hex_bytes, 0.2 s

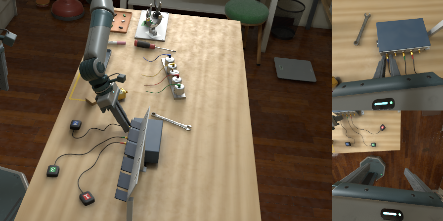R -402 746 928, 0 100 0, -27 0 -96, 128. L -60 1104 1265, 49 86 -13, -8 -10 -99, 14. Camera 1136, 5 63 78, 100 -8 0

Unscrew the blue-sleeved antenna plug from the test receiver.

8028088038008008010007FC80B7FFB1680F9BBE37
